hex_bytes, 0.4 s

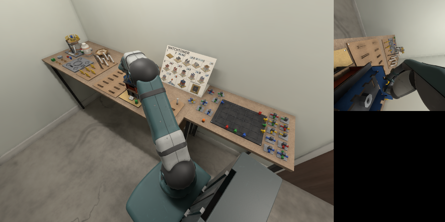R -273 549 826, 23 81 54, -87 -7 48, 0, tips 15 39 123, 24 53 125, 6 53 125. Base. Head -45 50. Camera 732, 0 77 64, 100 0 0

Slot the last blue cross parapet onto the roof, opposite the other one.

8247FC82B800800800FFF800800800800800800800800800800800800800800
